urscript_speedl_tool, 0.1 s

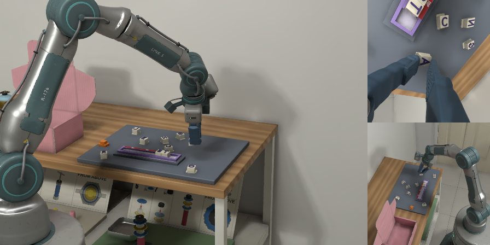R 23 658 1697, 3 92 38, 7 -38 92, 18. Base. Camera 739, -1 34 94, 100 2 0

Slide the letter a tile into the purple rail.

speedl(in_tool([0.113, -0.123, -0.028, -0.11, -0.36, 0.71]), a=5)
rq_move(207)
set_base([0.000, 0.000, 0.00])
